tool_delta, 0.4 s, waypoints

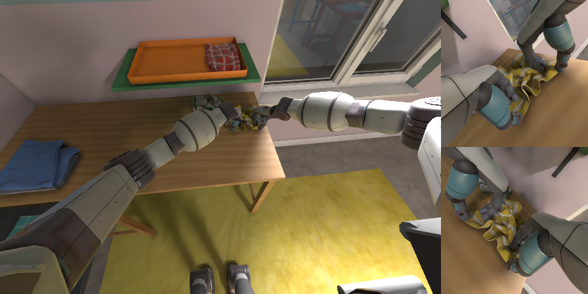R 225 726 684, -2 100 4, -40 -5 92, 26, tips 21 35 153, 30 81 154, 5 81 154. L 83 727 668, 2 100 5, -27 5 -96, 26, tips 21 -35 153, 30 -81 154, 6 -81 154. Base. Head -6 54. Camera 748, 0 81 58, 100 0 0

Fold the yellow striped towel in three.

R500500503500500500475t501517495i500490497m501493498 L500500504500500500474t503472491i500517494m500509497 B500500500 E500500
